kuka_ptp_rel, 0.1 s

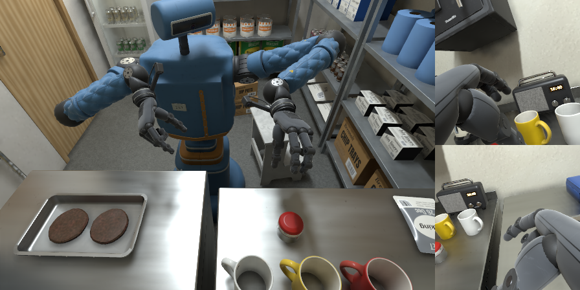R joints 101 25 -62 118 -129 85 -61, 556 26 177, 21 72 -67, 96 -28 0, 53, tips 17 -2 124, 28 92 125, 6 44 75, -13 40 67. L joints -25 123 45 118 30 -55 113, 663 309 196, 70 -11 -71, -69 -35 -63, 77, tips 17 -1 125, 28 -95 125, 6 -95 125, -13 -40 67. Torso joints 218. Camera 1009 182 600, -71 -6 -70, -4 100 -5

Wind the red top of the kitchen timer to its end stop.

R: PTP_REL {A1 -0.78, A2 -2.32, A3 -1.02, A4 -3.36, A5 -1.65, A6 -2.52, A7 -0.56}
R: GRIP(52.8)
L: PTP_REL {A1 0.04, A2 2.37, A3 -0.73, A4 -3.29, A5 5.92, A6 1.16, A7 -3.29}
L: GRIP(83.3)
L: SET_thumb({thumb_x 0.1, thumb_y 6.7, thumb_z -1.5})
L: SET_middle({middle_x 0.0, middle_y -1.2, middle_z 0.0})
